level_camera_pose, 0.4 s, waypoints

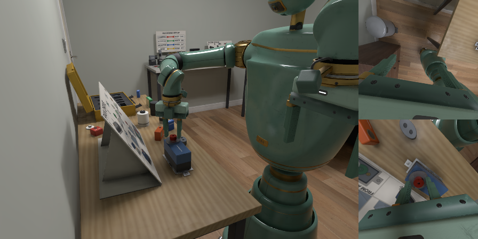R -29 371 757, 0 100 -1, 96 0 -27, 38. L 235 202 339, 0 100 0, -39 0 92, 110. Base. Camera 476, -1 38 92, 100 1 0
R493593439500600499596500473038 L559550335500600500461500592110 B500500500

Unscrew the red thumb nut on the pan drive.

R493594439500600499593499463038
